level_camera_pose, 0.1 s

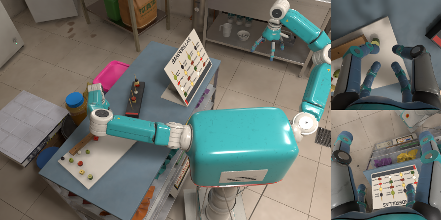R 457 877 1063, 0 100 0, -100 0 -3, 126, tips 0 -73 123, 72 0 123, 0 72 123, -72 0 123. L -403 1212 939, 1 100 1, 28 -1 96, 33, tips 0 24 123, 24 0 123, 0 -23 123, -24 0 123. Base. Camera 1313, -4 78 62, 100 5 0
R614719516500600500400500497126t500500500i500500500m500500500r500500500 L399803485501600501528499596033t500500500i500500500m500500500r500500500 B500500500

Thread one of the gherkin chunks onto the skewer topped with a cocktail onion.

L395809481501600501534498594033m500501500
